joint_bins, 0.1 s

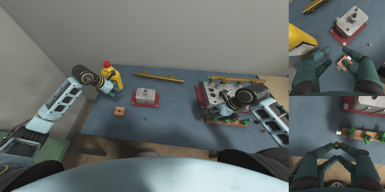R joints -36 57 32 129 63 -100 109, 306 -409 139, 0 -1 -100, -3 -100 1, 10, tips 19 -13 130, 19 12 130, -19 7 130, -19 -4 131. L joints 30 42 -33 114 -121 83 -100, 490 144 176, 28 -38 -88, -81 -59 0, 26, tips 19 21 131, 19 -21 131, -19 -21 131, -19 21 131. Torso joints 920. Base. Head -3 56. Camera 124 -5 649, 56 -3 -83, -5 -100 0

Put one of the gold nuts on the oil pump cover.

139 138 113 127 132 133 123 0 128 128 128 128 128 128 128 128 128 128 128 128 128 128 128 128 128 128 128 59 128 128 128 128 128 128 128 128 128 128 128 128 128 128 128 128 128 128
